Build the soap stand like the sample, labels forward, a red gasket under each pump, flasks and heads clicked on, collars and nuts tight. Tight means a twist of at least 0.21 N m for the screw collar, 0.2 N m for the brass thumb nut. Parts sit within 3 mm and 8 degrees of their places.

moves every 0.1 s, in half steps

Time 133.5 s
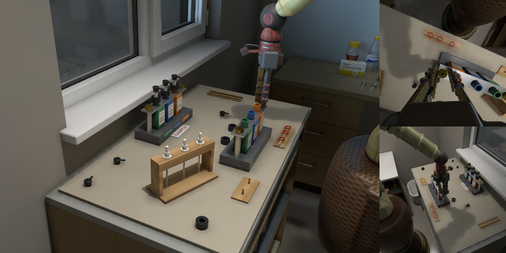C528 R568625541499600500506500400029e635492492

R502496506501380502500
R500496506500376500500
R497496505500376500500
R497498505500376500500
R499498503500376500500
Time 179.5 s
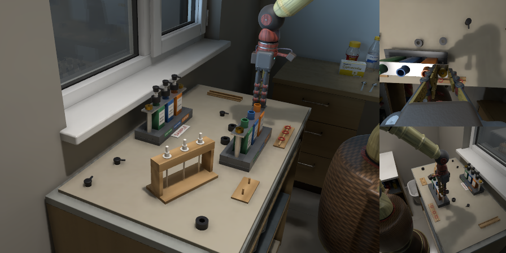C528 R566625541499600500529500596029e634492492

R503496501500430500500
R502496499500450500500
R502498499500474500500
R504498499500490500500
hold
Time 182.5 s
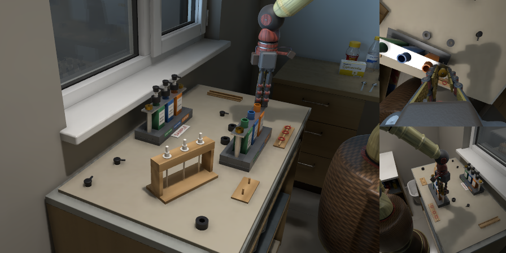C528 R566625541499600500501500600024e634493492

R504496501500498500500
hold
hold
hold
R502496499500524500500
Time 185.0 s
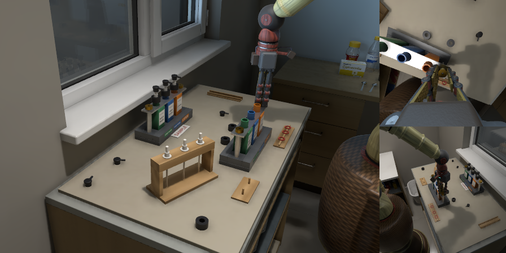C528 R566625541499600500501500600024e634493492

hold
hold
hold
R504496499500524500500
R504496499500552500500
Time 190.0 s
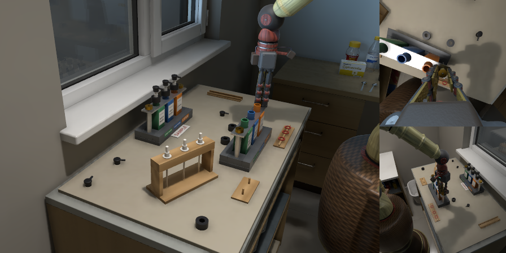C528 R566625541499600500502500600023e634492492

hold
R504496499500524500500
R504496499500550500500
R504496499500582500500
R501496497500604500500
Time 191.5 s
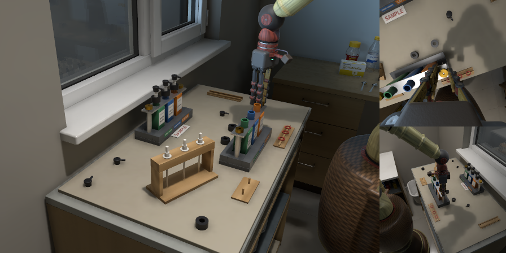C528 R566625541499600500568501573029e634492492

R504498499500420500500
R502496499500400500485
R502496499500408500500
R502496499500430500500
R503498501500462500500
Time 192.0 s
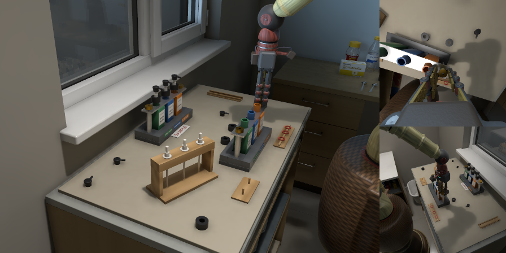C528 R566625540499600500505500600027e634492492

R504498501500486500500
hold
hold
hold
hold
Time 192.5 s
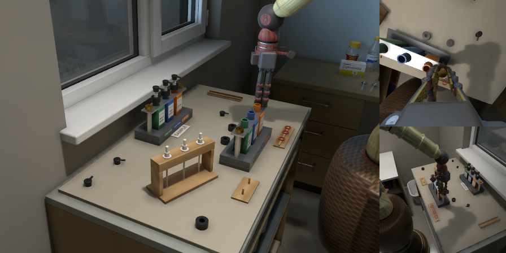C528 R566625541499600500502500600023e634492492

R504498499500522500500
R504498499500548500500
R504498499500580500500
R506498498500602500500
R507498496498596501500
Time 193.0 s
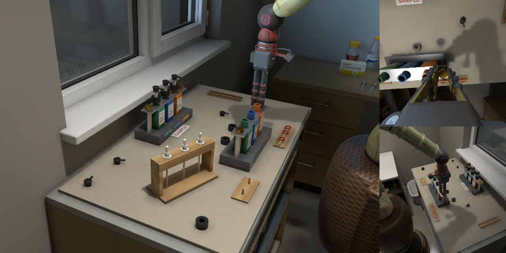C528 R566625541499600501554500584024e634492492

R506498494498574501510
R506498492497546499505
hold
hold
hold
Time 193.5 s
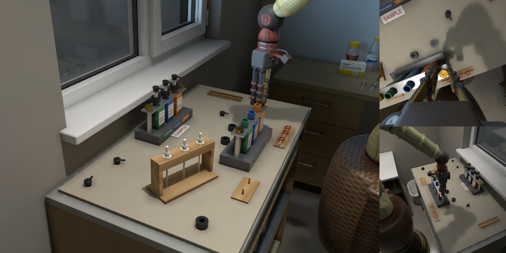C528 R566625541500600500573500568030e634492492

hold
R501496497498500501500
R501496497498480501500
R501496497501454502500
R503496497501422502500
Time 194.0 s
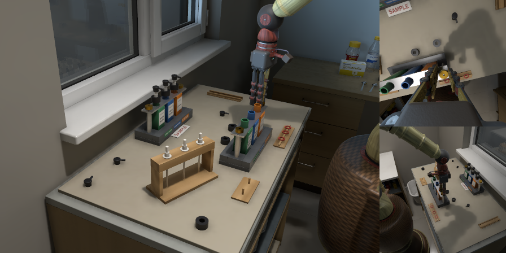C528 R565625541499600501558500581029e634492492

R507498496498400501484
R510498497498408501500
R503498501500430500500
R501498502500462500500
R500498500500486500500
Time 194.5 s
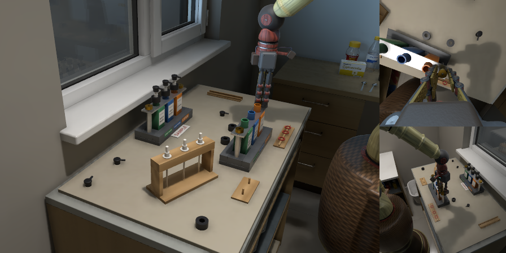C528 R566625540499600500502500600025e634493492

hold
hold
hold
hold
R502496499500522500500
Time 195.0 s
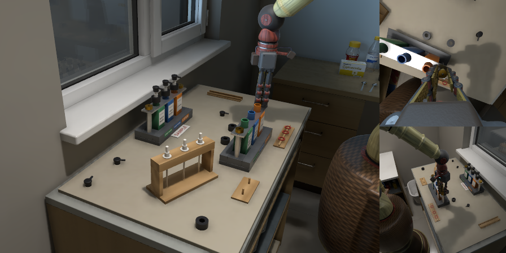C528 R566625540499600500503500600024e634493492

R504496499500546500500
R502496499500578500500
R499496498500596500500
R497496499501590502500
R494496500501568502510
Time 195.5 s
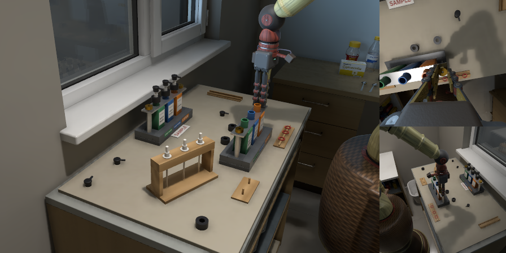C528 R567625540500600500562500578024e634493492

R494496500501540504505
hold
R495496497
R497496497499504503500
hold
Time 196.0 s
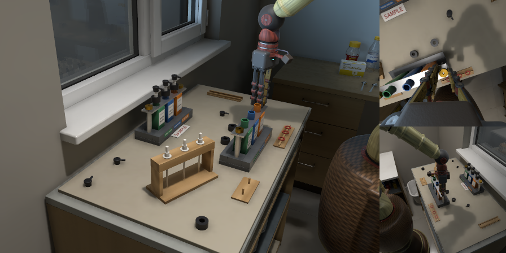C528 R566625540500600500571500570029e634493492

R500496500499498503500
R499496498501480502500
R499496498500458500500
R501496497500432500500
R502498499498414501485
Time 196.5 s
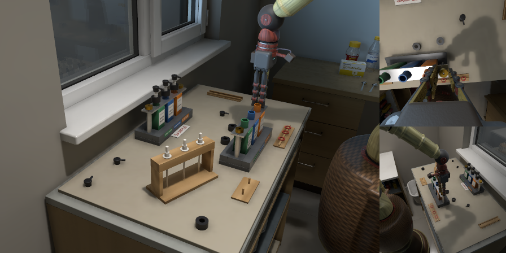C528 R566625540500600500542500591029e634493492

R502498499499418503500
R502498499501438502500
R503496501500466500500
R504496501
R504496499500498500500
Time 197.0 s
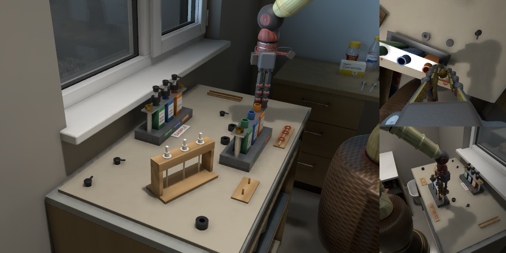C528 R566625540499600500506500600025e634493492

hold
hold
hold
R504496499500520500500
R504496499500542500500
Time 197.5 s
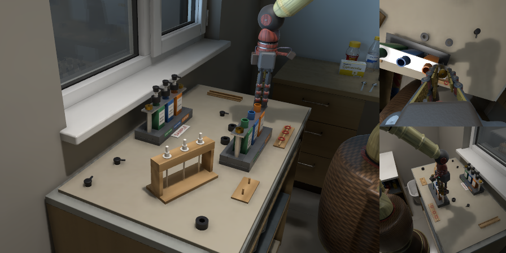C528 R566625540499600500513500599024e634493492

R502496499500570500500
R501496497500586500500
R497496499499580503500
R494496500499560503510
R492496501501536502505
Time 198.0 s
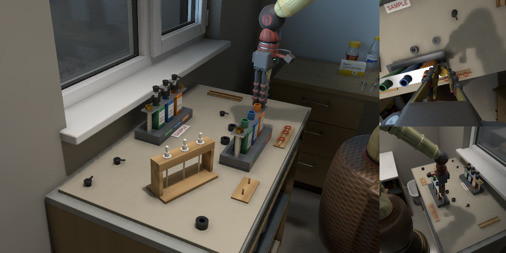C528 R567625540500600500565500576023e634493492

R492496501501518502500
hold
R499496498499500503500
R502496499501484502500
R500496500501462502500
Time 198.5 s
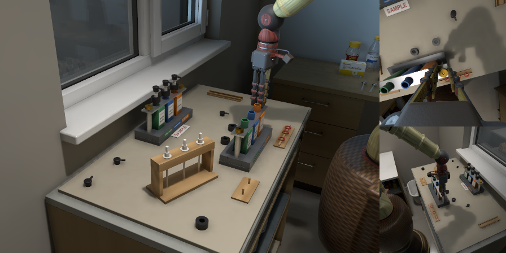C528 R566625540500600500562500578029e634493492

R499496498501438502500
R500496500501422502485
R500496500499426503500
R499496498498444501500
R501496497500468500500
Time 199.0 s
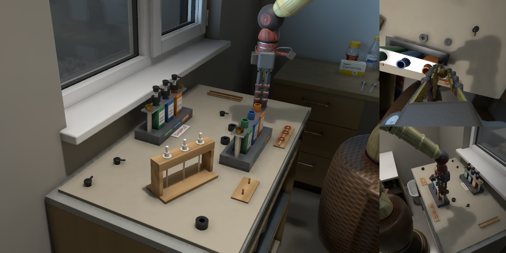C528 R566625540500600500512500599025e634493492

hold
hold
R502498499498518501500
R502498499498540501500
R502496499500564500500
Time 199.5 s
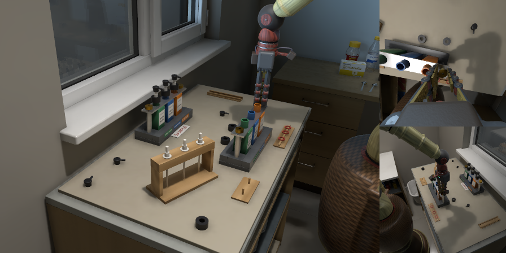C528 R566625541500600500526500597024e634493492

R499496498501580502500
R497496499501574502500
R494496500501556502510
R492496501501532502506
R493496498499516503500
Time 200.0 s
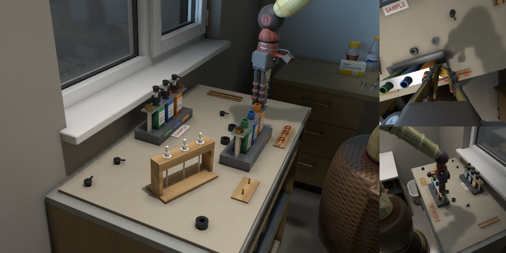C528 R567625541501600500566500575023e634493492

hold
hold
hold
R500498500501498502500
R500498500501484502500
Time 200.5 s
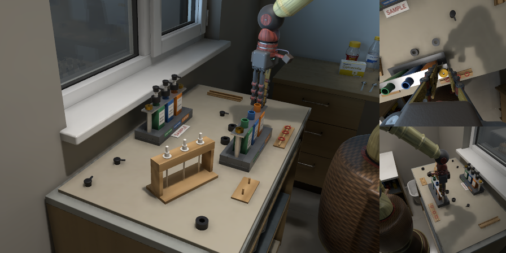C528 R566625540500600500566500576029e634493492

R499498498501464502500
R500496500501440502500
R502496499500424500484
R502496499498430501500
R502498499498446501500
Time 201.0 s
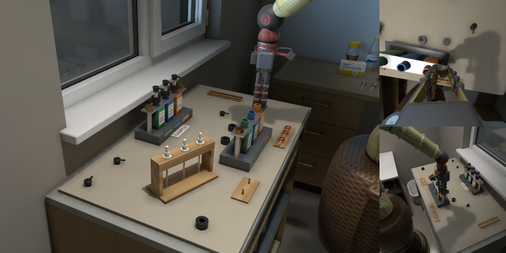C528 R566625540499600500518500598029e634493492

R503496501501470502500
Re492496507
R504496499
hold
hold
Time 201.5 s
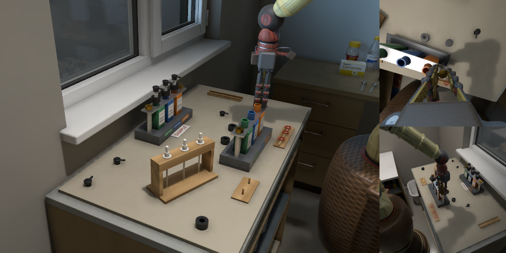C528 R566625540499600500510500600025e634492492

hold
R504496499500518500500
R504496499500540500500
R502496499500564500500
R501496497500578500500
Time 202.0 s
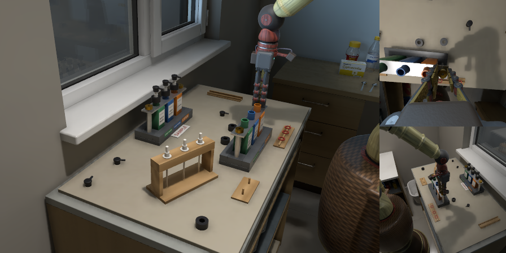C528 R566625541499600501539500592024e634492492

R503496497498572501500
R503496495498554501510
R503496495498532501506
hold
hold
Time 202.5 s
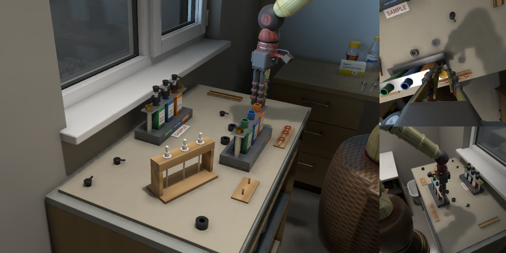C528 R566625541499600501566500575026e634492492

hold
hold
R503498497498500501500
R503498497498484501500
R503498497499464498500
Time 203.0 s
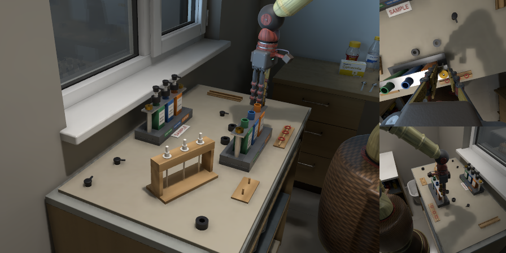C528 R566625541499600500561501579029e634492492

R505498496499438498500
R502496499500420500485
R502496499498426501500
R502498499498446501500
R503498501500470500500
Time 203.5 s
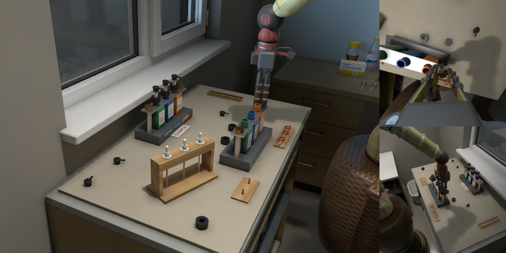C528 R566625540499600500510500599026e634492492

hold
hold
hold
hold
hold
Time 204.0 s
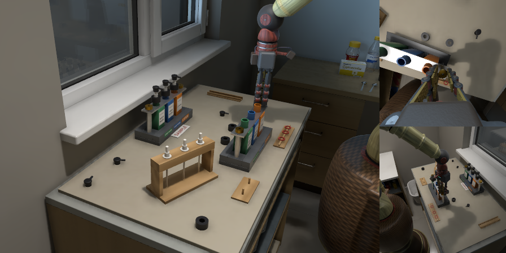C528 R566625540500600500507500600024e633492492

R502498499501518502500
R502498499501540502500
R502498499500566500500
R499498498500580500500
R497498499501574502500
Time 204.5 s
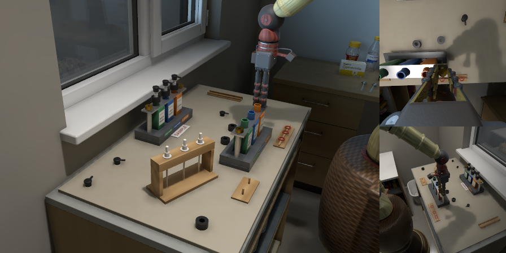C528 R567625540500600500550500587023e633492493

R494498500501556504510
R492498501501532502506
hold
hold
R499496498501500504500
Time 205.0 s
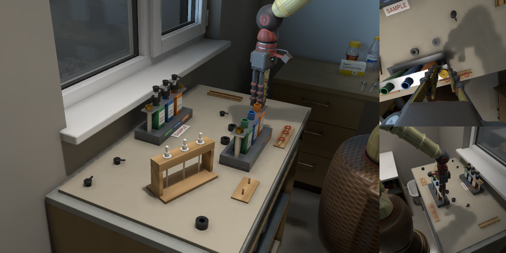C528 R566625541501600500565500576030e633493493

R501496497499486504500
R501496497499466503500
R501496497500442500500
R502496499500426500484
R502496499501432502500
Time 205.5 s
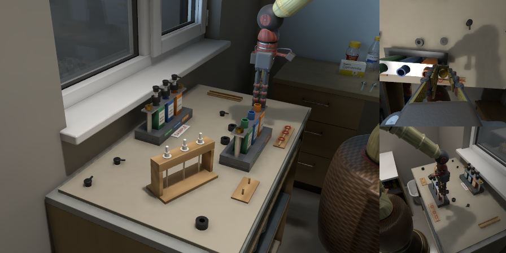C528 R566625541500600500527500596026e633492492

R502496499499448503500
R501496497498470501500
hold
hold
hold
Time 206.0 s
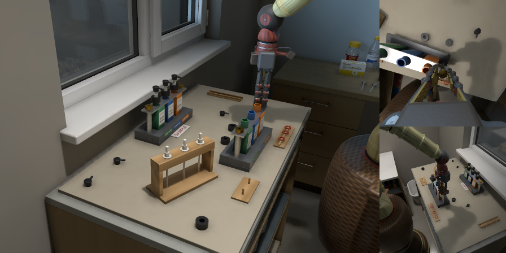C528 R566625540499600500510500600024e634492492

R502496499501518502500
R502496499501538502500
R504496499500562500500
R506496498500576500500
R505496496500570500500
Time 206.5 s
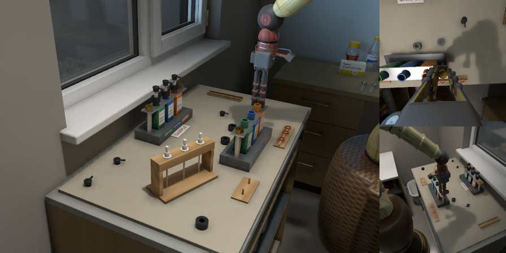C528 R566625541499600501545500589024e634492492

R503496495498554501510
R503496495498530501506
R500496494498514501500
hold
hold
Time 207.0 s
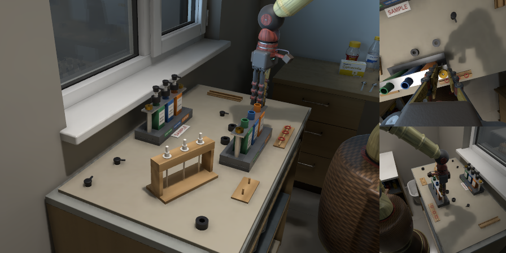C528 R566625541499600501564500576026e634492492

hold
R503498497498500501500
R503498497498484501500
R503498497500464500500
R501498497500440500500
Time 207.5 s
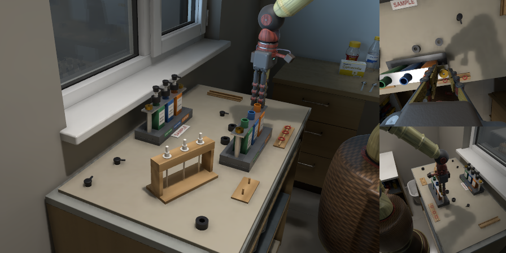C528 R566625540499600501551500586030e634492492

R502496499500426500485
R501496502498430501500
R502498499498446501500
R504498501500472500500
R504496501500490500500
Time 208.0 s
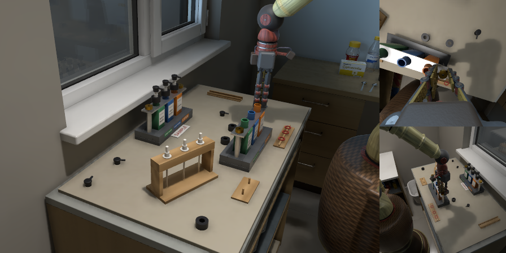C528 R565625540499600500508500600026e634492492

hold
hold
hold
hold
R504496499500518500500
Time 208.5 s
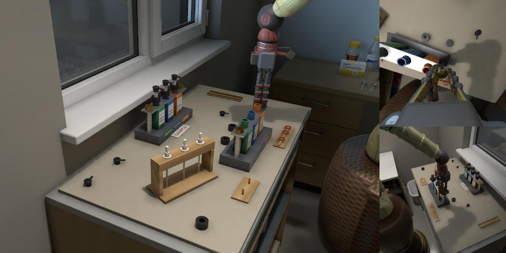C528 R566625540499600500508500600024e634492492

R504496499500538500500
R504496499500562500500
R502496499500576500500
R501496497500570500500
R503496495500554500510
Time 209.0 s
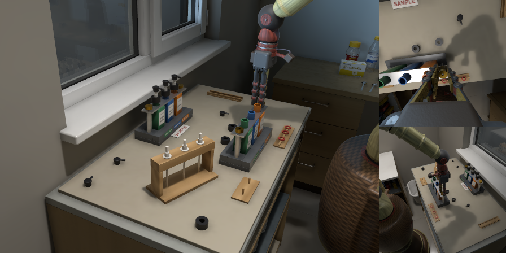C528 R566625541499600501557500582023e634492492

R503496495498530501506
hold
R500496494
hold
hold
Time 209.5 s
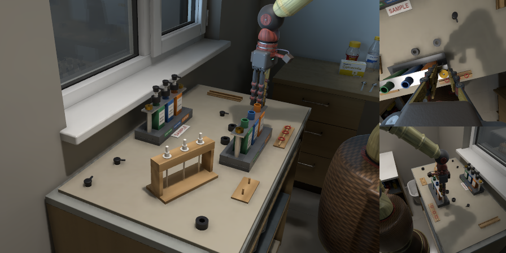C528 R566625541499600500563500577030e634492492

R503498497500500500500
R501498497500486500500
R501498497500466500500
R502498499498442501500
R502496499498426501484
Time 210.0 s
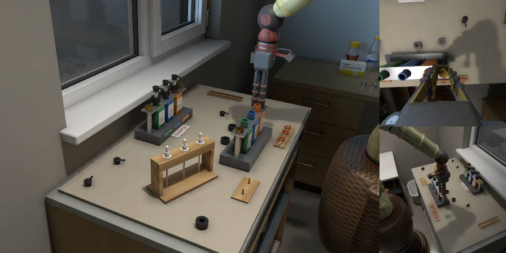C528 R566625540499600500538500592029e634492492

R500496500498432501500
R502496499500448500500
R503498501500472500500
hold
hold
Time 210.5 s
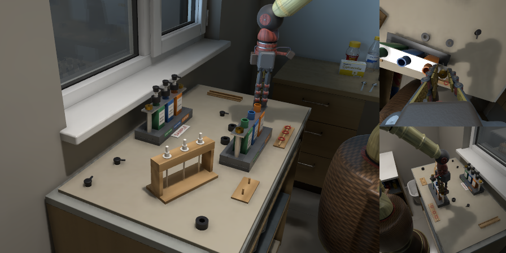C528 R565625540499600500508500600025e633493493

hold
hold
hold
R504496499501518502500
R504496499500538500500
